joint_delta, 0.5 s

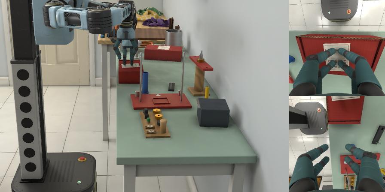R joints 94 51 -89 125 94 -91 76, 377 -146 165, 0 0 -100, 100 -2 0, 40, tips 18 -28 131, 19 28 131, -19 28 131, -19 -28 131. L joints 71 31 -82 111 76 -88 -12, 397 35 82, 0 -10 -99, 2 99 -10, 4, tips 19 10 131, 19 -10 131, -19 -10 131, -19 10 131. Torso joints 655. Base. Camera 307 -1964 644, 8 93 -35, 100 -8 2

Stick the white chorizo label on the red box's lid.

R499499499496499500498499i500500500m500500500r500500500 L490500493491490511492501t500500501i500500500r500503502 B500500500
